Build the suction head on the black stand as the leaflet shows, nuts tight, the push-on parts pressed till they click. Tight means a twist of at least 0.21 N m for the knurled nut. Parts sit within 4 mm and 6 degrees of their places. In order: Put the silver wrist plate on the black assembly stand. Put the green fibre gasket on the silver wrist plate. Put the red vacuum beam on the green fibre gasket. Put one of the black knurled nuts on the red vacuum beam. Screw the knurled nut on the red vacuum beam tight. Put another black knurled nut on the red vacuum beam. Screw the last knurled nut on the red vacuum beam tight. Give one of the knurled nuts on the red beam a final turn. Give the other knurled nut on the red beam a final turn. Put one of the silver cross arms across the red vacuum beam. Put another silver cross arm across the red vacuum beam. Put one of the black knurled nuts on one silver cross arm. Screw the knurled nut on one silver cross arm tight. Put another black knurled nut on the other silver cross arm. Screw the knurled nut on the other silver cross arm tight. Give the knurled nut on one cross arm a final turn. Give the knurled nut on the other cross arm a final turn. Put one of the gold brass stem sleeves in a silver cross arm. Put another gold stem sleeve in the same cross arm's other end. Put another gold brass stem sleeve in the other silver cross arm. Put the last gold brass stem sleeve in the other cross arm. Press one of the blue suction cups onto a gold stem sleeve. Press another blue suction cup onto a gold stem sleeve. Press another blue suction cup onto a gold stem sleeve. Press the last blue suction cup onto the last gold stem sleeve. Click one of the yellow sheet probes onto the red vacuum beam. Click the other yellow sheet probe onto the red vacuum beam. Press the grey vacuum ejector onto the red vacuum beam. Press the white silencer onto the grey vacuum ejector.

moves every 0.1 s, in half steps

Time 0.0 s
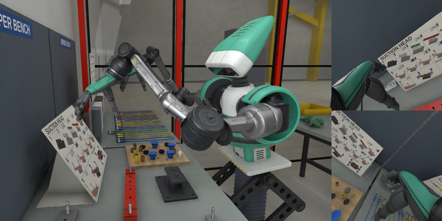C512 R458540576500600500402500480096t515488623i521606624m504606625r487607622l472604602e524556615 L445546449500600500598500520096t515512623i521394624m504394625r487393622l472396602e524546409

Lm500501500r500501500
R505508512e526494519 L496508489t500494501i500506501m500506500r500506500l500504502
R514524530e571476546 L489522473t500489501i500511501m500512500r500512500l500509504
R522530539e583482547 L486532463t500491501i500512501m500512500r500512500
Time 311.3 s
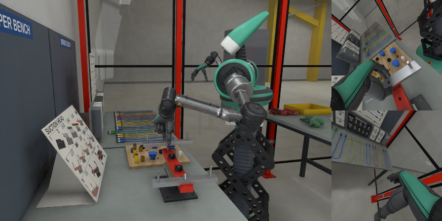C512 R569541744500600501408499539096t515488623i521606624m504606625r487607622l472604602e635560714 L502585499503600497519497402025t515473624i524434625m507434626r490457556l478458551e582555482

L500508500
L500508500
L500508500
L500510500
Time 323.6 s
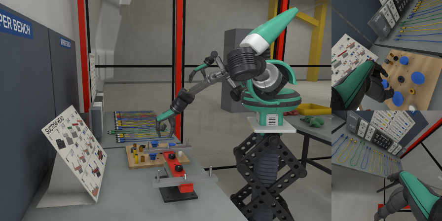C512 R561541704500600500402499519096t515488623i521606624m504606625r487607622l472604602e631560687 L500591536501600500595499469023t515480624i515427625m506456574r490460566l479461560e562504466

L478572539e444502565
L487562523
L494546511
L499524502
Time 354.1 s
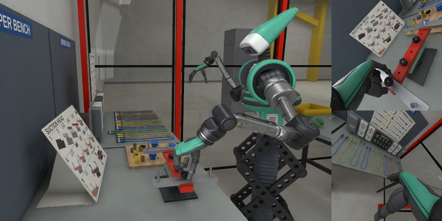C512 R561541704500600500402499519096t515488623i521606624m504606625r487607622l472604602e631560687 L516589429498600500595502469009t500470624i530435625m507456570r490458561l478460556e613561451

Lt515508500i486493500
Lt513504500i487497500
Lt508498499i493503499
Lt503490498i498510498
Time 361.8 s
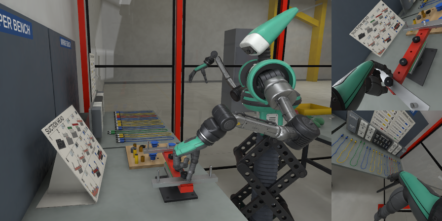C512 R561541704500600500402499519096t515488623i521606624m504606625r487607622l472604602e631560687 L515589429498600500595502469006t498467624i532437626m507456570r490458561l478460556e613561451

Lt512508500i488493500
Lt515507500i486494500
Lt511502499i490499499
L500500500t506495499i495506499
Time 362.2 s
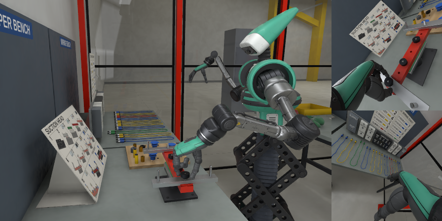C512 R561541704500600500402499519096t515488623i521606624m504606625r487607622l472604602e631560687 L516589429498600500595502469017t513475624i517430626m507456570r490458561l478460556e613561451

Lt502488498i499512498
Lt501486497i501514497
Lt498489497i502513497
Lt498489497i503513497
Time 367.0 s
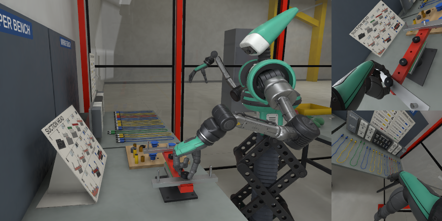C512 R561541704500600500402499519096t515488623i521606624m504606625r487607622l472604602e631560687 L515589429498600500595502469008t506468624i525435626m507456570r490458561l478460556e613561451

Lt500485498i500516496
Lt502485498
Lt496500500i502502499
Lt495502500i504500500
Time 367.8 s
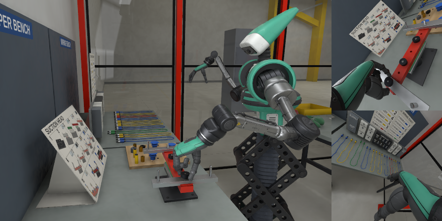C512 R561541704500600500402499519096t515488623i521606624m504606625r487607622l472604602e631560687 L516589429498600500595502469014t505473624i523431626m507456570r490458561l478460556e613561451

Lt513503500i489498500
Lt507497499i494504499
Lt503490498i499511498
Lt501486497i501514497
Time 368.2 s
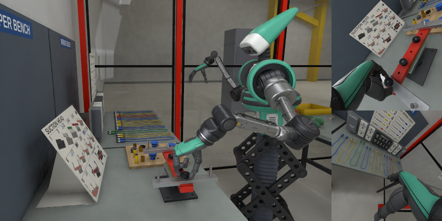C512 R561541704500600500402499519096t515488623i521606624m504606625r487607622l472604602e632560687 L515589429498600500595502469012t515471623i515433626m507456570r490458561l478460556e613561451

Lt498488498i502514497
Li503513497
Lt498488497i504514496
Lt497487497i504514496
Lt496486497i504515496
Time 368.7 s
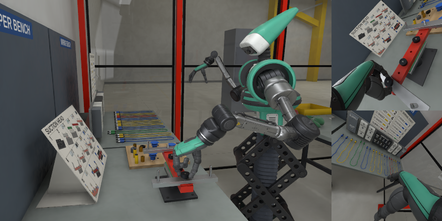C512 R561541704500600500402499519096t515488623i521606624m504606625r487607622l472604602e632560687 L515589429498600500595502469011t512471624i519433626m507456570r490458561l478460556e613561451

Lt497485497i504515496
Lt498484497i503516496
Lt500484498i501516496
Li499516496
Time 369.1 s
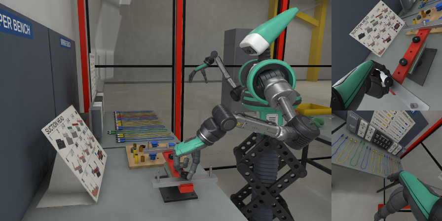C512 R561541704500600500402499519096t515488623i521606624m504606625r487607622l472604602e631560687 L515589429498600500595502469006t503467624i526436626m507456570r490458561l478460556e613561451

Lt497498500i502503500
Lt496502500i504500500
Lt497503500i503498499
Lt501505500i499496499
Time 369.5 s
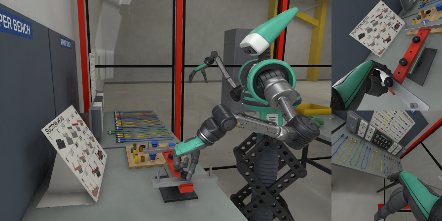C512 R561541704500600500402499519096t515488623i521606624m504606625r487607622l472604602e632560687 L515589429498600500595502469005t498466624i532438626m507456570r490458561l478460556e613561451

Lt508508500i492493500
Lt514508500i487493500
Lt514506500i486495500
Lt509499499i492501499
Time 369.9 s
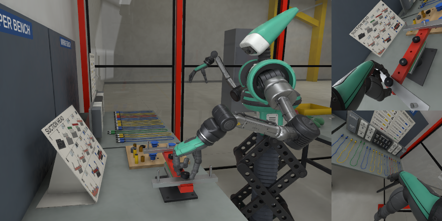C512 R561541704500600500402499519096t515488623i521606624m504606625r487607622l472604602e631560687 L515589429498600500595502469016t509474624i521430625m507456570r490458561l478460556e613561451

Lt504492499i497509499
Lt502486498i501514498
Lt498487498i501514498
Lt498488497i502513497
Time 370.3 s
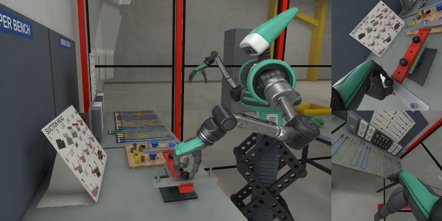C512 R561541704500600500402499519096t515488623i521606624m504606625r487607622l472604602e631560687 L515589429498600500595502469012t515471624i515433626m507456570r490458561l478460556e613561451

Lt497488497i503513497
Lt497487496i504513496
Lt497486497i505514496
Lt497485497i504514496
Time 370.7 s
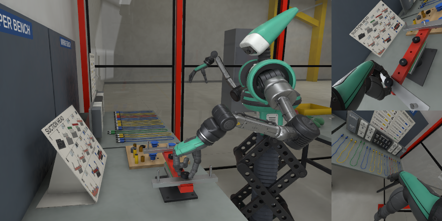C512 R561541704500600500402499519096t515488623i521606624m504606625r487607622l472604602e632560687 L515589430498600500595502469010t509470624i520435626m507456570r490458561l478460556e613561451

Lt498485497i503514496
Lt500485498i502515497
Lt501485498
Lt497498500i503504500
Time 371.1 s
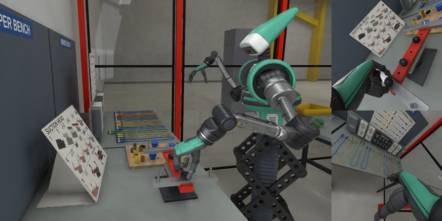C512 R561541704500600500402499519096t515488623i521606624m504606625r487607622l472604602e632560687 L515589430498600500595502469004t503466624i527438626m507456570r490458561l478460556e613561451

Lt496501500i503500499
Lt495502500i504499499
Lt498504500i501497500
Lt505506500i495494500
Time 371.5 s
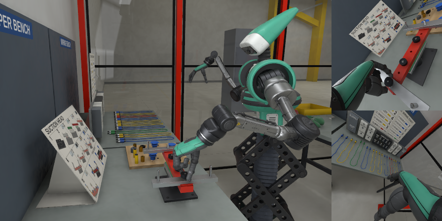C512 R561541704500600500402499519096t515488623i521606624m504606625r487607622l472604602e631560687 L515589429498600500595502469005t498467624i532438625m507456570r490458561l478460556e613561451

Lt512508500i488492500
Lt515507500i486494500
Lt511502499i490499499
L500500500t506495499i495506499
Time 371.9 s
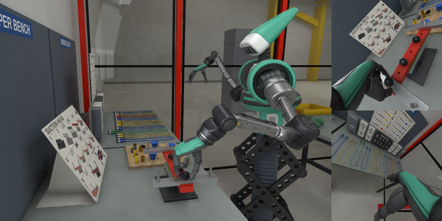C512 R561541704500600500402499519096t515488623i521606624m504606625r487607622l472604602e631560687 L515589429498600500595502469017t513475624i517430625m507456570r490458561l478460556e613561451

Lt502488498i499512498
Lt501486498i501514498
Lt498488497i502513497
Li503513497
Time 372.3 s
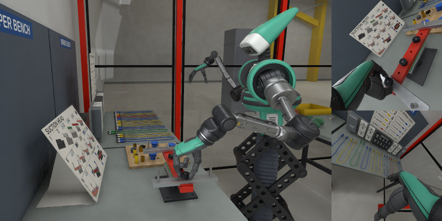C512 R561541704500600500402499519096t515488623i521606624m504606625r487607622l472604602e632560687 L515589429498600500595502469011t514471624i515434626m507456570r490458561l478460556e613561451

Lt497488497i504513497
Lt497487497i505513496
Lt497486497i505514496
Lt497485497i504514496
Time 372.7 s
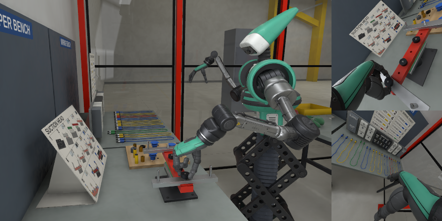C512 R561541704500600500402499519096t515488623i521606624m504606625r487607622l472604602e632560687 L515589430498600500595502469009t509469624i521435626m507456570r490458561l478460556e613561451

Li502515497
Lt500485498
Li499515496
Lt496499500i503502499
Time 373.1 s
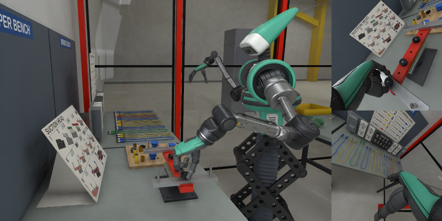C512 R561541704500600500402499519096t515488623i521606624m504606625r487607622l472604602e632560687 L515589430498600500595502469004t503466624i527438626m507456570r490458561l478460556e613561451

Lt495502500i504499499
Lt496504500i502497500
Lt502506500i498495500
Lt509508500i491493500
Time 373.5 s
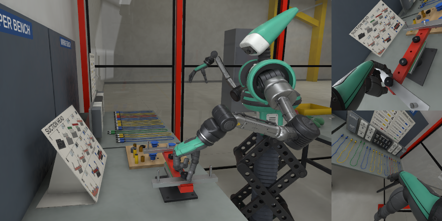C512 R561541704500600500402499519096t515488623i521606624m504606625r487607622l472604602e631560687 L515589429498600500595502469006t498468624i531437625m507456570r490458561l478460556e613561451

Lt514507500i486493500
Lt513504500i487497500
Lt508498499i493503499
Lt504491498i498510498
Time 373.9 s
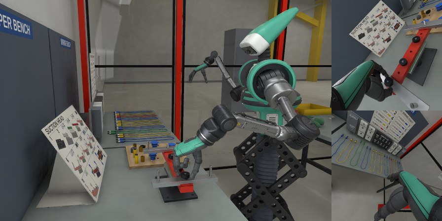C512 R561541704500600500402499519096t515488623i521606624m504606625r487607622l472604602e631560687 L515589429498600500595502469016t514474624i515431625m507456570r490458561l478460556e613561451

Lt502487498i501514498
Lt499488498i502514498
Lt498489497i503513497
Lt498488497
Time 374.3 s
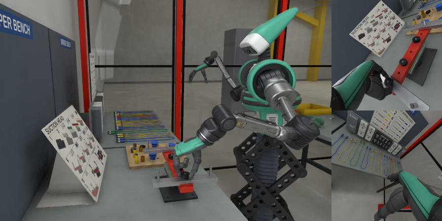C512 R561541704500600500402499519096t515488623i521606624m504606625r487607622l472604602e632560687 L515589429498600500595502469011t514471624i516434626m507456570r490458561l478460556e613561451

Lt497487497i504513496
Lt497487497i505514496
Lt497485497i505514496
Lt498485497i503515496
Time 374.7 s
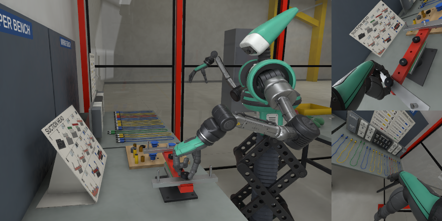C512 R561541704500600500402499519096t515488623i521606624m504606625r487607622l472604602e632560687 L515589429498600500595502469009t509469624i522434626m507456570r490458561l478460556e613561451

Lt499485498i501515496
Lt501485498i499515496
Lt496498500i502504500
Lt495501500i503501500
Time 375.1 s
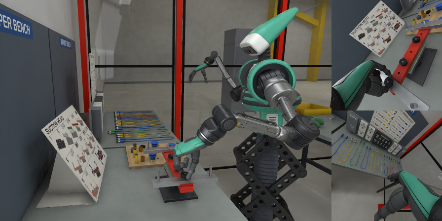C512 R561541704500600500402499519096t515488623i521606624m504606625r487607622l472604602e632560687 L515589430498600500595502469003t501465624i529438626m507456570r490458561l478460556e613561451

Lt496502500i504500500
Lt500505500i500497499
Lt507507500i494494500
Lt513508500i488492500
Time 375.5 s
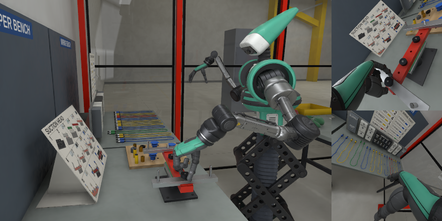C512 R561541704500600500402499519096t515488623i521606624m504606625r487607622l472604602e631560687 L515589429498600500595502469008t499468624i530436625m507456570r490458561l478460556e613561451

Lt514506500i486494500
Lt510501499i491500499
Lt505494499i496507499
Lt502488498i500513498
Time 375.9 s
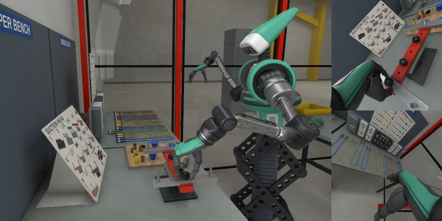C512 R561541704500600500402499519096t515488623i521606624m504606625r487607622l472604602e631560687 L515589429498600500595502469014t515473623i516432625m507456570r490458561l478460556e613561451

Lt501487498i501514498
Lt498488497i502513497
Lt498488497i503513497
Lt497488497i504513496
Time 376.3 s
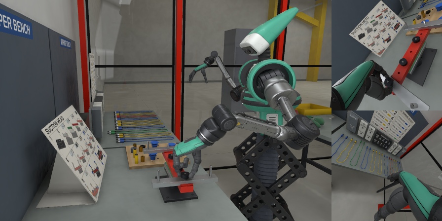C512 R561541704500600500402499519096t515488623i521606624m504606625r487607622l472604602e632560687 L515589429498600500595502469011t513471624i517434626m507456570r490458561l478460556e613561451

Lt496487497i504514496
Lt496486497i504514496
Lt497485497i503515496
Lt498484497i502515496
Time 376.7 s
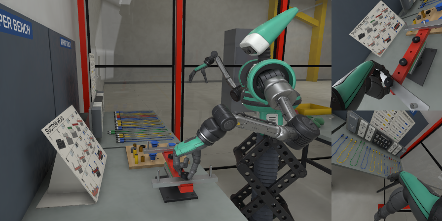C512 R561541704500600500402499519096t515488623i521606624m504606625r487607622l472604602e632560687 L515589430498600500595502469008t505468624i525435626m507456570r490458561l478460556e613561451

Lt500485498i500516496
Li499515496
Lt496499500i503502500
Lt495502500i504499500
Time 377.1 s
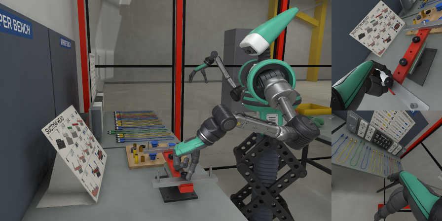C512 R561541704500600500402499519096t515488623i521606624m504606625r487607622l472604602e632560687 L515589429498600500595502469003t500465624i530438626m507456570r490458561l478460556e613561451

Lt497504500i502498500
Lt503507500i496495499
L500500500t511508500i490493500
Lt515507500i486493500
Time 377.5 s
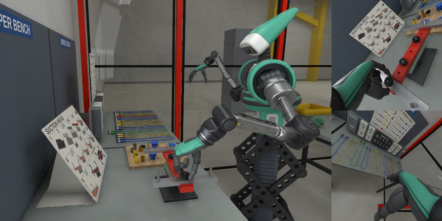C512 R561541704500600500402499519096t515488623i521606624m504606625r487607622l472604602e631560687 L516589429498600500595502469014t506473624i524432626m507456570r490458561l478460556e613561451

Lt512503500i488498500
Lt507496499i494504499
Lt503489498i499511498
Lt501486497i501514497
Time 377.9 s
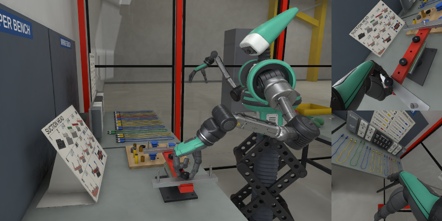C512 R561541704500600500402499519096t515488623i521606624m504606625r487607622l472604602e632560687 L515589429498600500595502469013t515472624i515432625m507456570r490458561l478460556e613561451

Lt499488497i502514497
Lt498489497
Lt498488497i503513497
Lt498488497i504513496
Lt497487497i504514496
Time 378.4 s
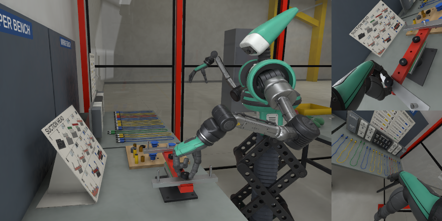C512 R561541704500600500402499519096t515488623i521606624m504606625r487607622l472604602e632560687 L515589429498600500595502469011t512471624i519434626m507456570r490458561l478460556e613561451

Lt497486497i504514496
Lt498486497i503514496
Lt499486497i502515496
Lt500486497
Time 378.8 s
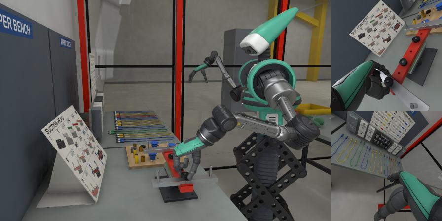C512 R561541704500600500402499519096t515488623i521606624m504606625r487607622l472604602e631560687 L515589429498600500595502469008t506468624i526435626m507456570r490458561l478460556e613561451

Lt497499500i502502500
Lt496503500i502499500
Li502498499
Lt501504500i499497499
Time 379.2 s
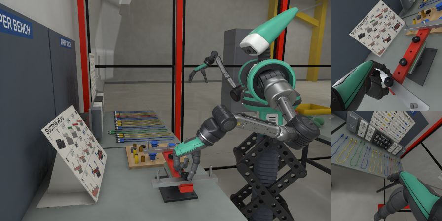C512 R561541704500600500402499519096t515488623i521606624m504606625r487607622l472604602e631560687 L515589429498600500595502469010t502470624i528434625m507456570r490458561l478460556e613561451

Lt506505500i493496500
Lt511505500i489496500
Lt511504500i490497500
Lt507498500i494502500
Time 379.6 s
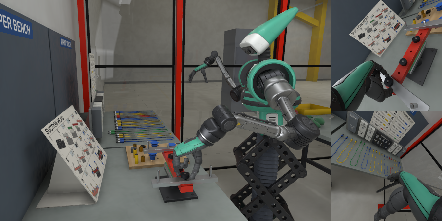C512 R561541704500600500402499519096t515488623i521606624m504606625r487607622l472604602e631560687 L515589429498600500595502469018t513475624i516429625m507456570r490458561l478460556e613561451

Lt503491499i498509499
Lt502486498i501514498
Lt499488497i502514497
Lt498489497
hold
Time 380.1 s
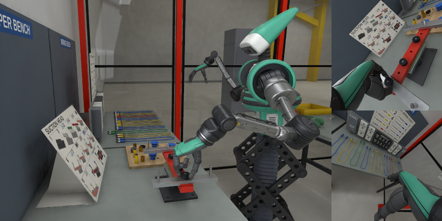C512 R561541704500600500402499519096t515488623i521606624m504606625r487607622l472604602e632560687 L515589429498600500595502469011t514471624i516434625m507456570r490458561l478460556e613561451

hold
Lt499489497
Li503513497
Lt498488497
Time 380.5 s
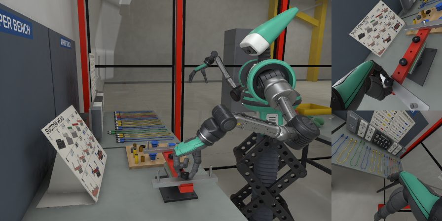C512 R561541704500600500402499519096t515488623i521606624m504606625r487607622l472604602e632560687 L515589429498600500595502469011t513471624i516434626m507456570r490458561l478460556e613561451

hold
hold
Lt499500500i501501499
Lt499503500i501498499
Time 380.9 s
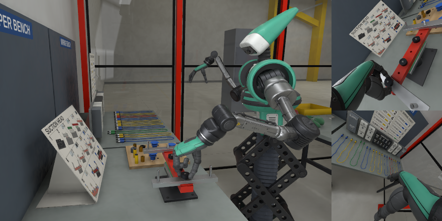C512 R561541704500600500402499519096t515488623i521606624m504606625r487607622l472604602e632560687 L515589430498600500595502469011t511471624i518433626m507456570r490458561l478460556e613561451

Lt499505500i501496500
Lt500504500
Lt502503500i499498500
Lt503501500i497499500
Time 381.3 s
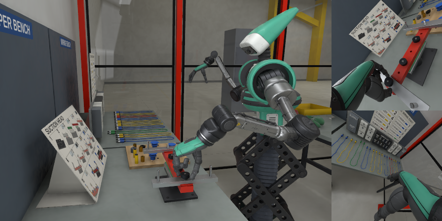C512 R561541704500600500402499519096t515488623i521606624m504606625r487607622l472604602e631560687 L515589429498600500595502469018t511475624i519430626m507456570r490458561l478460556e613561451

Lt504500500i496500500
Lt503498500i497502500
Lt502493499i499507499
Lt501488498i501512498
